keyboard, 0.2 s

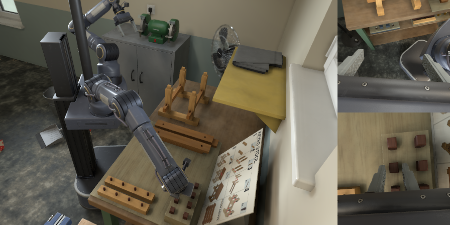R 94 840 548, 17 88 43, 93 0 -37, 30. L -232 552 1530, 47 79 -39, -63 0 -77, 110. Base. Camera 928, 3 62 78, 100 -5 0

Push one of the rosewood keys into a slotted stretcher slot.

R> d1 f10
